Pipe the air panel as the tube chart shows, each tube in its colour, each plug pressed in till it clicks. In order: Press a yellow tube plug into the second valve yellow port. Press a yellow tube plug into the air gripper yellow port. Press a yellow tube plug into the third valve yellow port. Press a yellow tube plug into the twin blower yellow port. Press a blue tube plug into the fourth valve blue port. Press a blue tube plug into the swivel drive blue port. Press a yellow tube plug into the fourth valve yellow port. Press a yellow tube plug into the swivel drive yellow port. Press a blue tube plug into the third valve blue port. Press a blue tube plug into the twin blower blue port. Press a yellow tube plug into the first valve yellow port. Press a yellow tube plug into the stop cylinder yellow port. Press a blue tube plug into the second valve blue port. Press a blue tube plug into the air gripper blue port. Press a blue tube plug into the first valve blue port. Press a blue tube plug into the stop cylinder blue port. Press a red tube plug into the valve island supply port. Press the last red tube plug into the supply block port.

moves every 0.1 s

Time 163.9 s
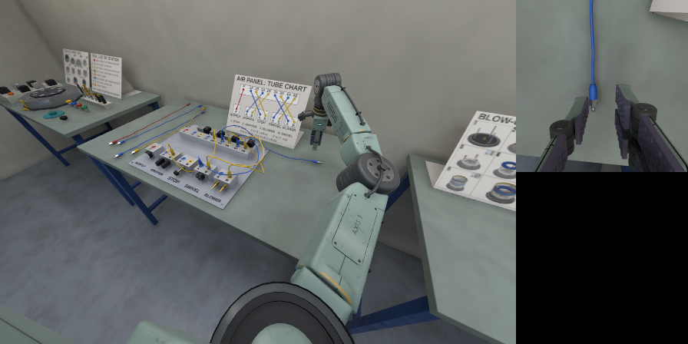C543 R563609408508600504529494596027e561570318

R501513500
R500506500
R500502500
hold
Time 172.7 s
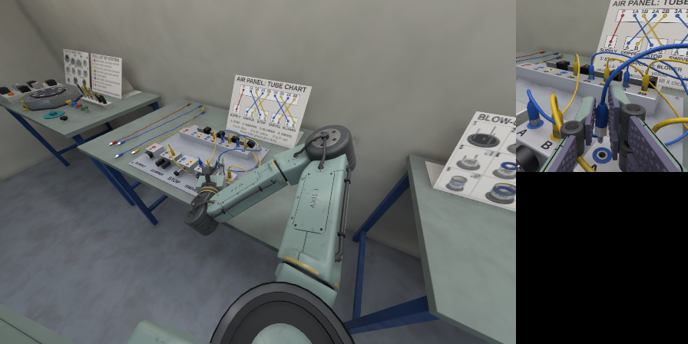C543 R463607372499509600600498501012e541558328

R501499492
hold
hold
hold
R500501500
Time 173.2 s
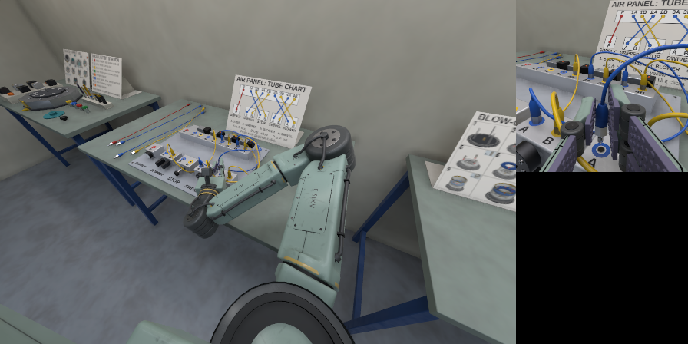C543 R463606371500509600600497500012e541558328

R501504500
R501505500
R500506500
R500506500
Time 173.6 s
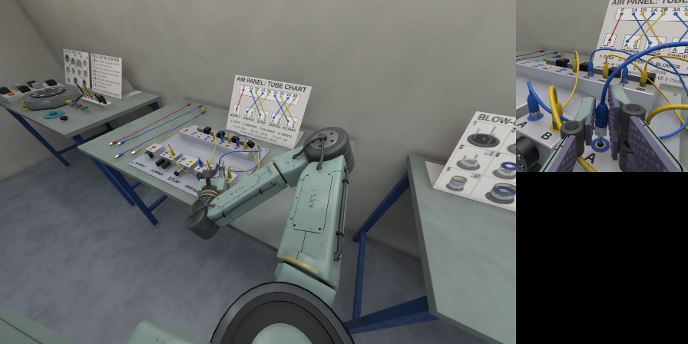C543 R463609371500509600600497500012e540559328

R500506500
R500506500
R500506500
R500507500
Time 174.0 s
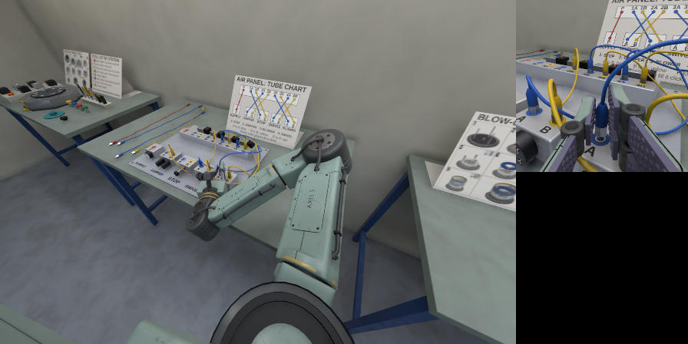C543 R463611371500508600600497500012e540561329

R500507500
R500508500
R500510500
R500512500
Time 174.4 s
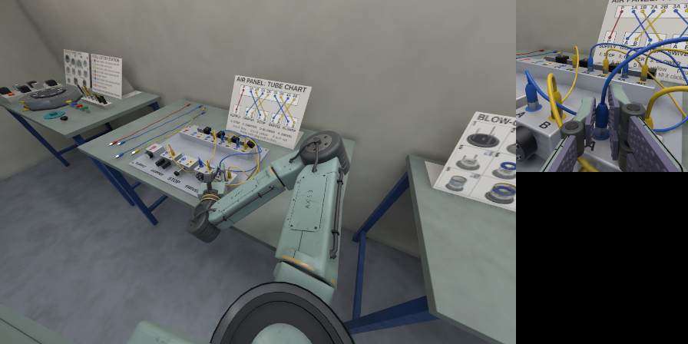C543 R463612371500507600600497500012e539563329

R500511500
R500513501
R500501501499500500500
R500500501497500499500
